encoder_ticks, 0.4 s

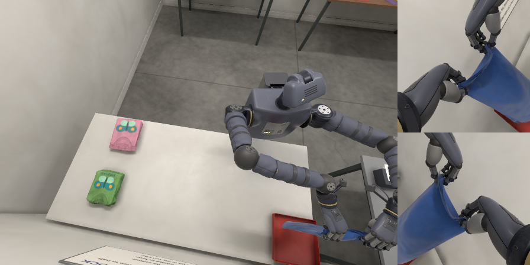R joints 122 5 -104 87 61 -62 70, 616 106 456, 45 -4 -89, 83 39 40, 0, tips 16 44 123, 21 57 125, 4 57 125, -13 53 122, -27 55 110. L joints 99 60 -77 94 94 -49 -11, 640 245 456, 42 -12 -90, -65 65 -39, 0, tips 16 -43 122, 21 -57 125, 4 -58 124, -12 -55 122, -28 -56 109. Torso joints 730. Base. Camera 559 -423 1298, -42 1 -91, 0 100 1
3439,2110,864,3043,2736,1342,2849,0,16,44,123,21,57,125,4,57,125,-13,53,122,-27,55,110,3175,2725,1172,3113,3119,1488,1924,0,16,-43,122,21,-57,125,4,-58,124,-12,-55,122,-28,-56,109,730,0,0,2048

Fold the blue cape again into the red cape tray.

3439,2109,864,3043,2736,1342,2849,0,17,52,119,21,50,122,4,55,124,-13,54,122,-27,55,110,3175,2725,1173,3113,3119,1488,1924,0,16,-48,120,21,-52,123,4,-58,124,-12,-55,122,-28,-56,109,730,0,0,2048
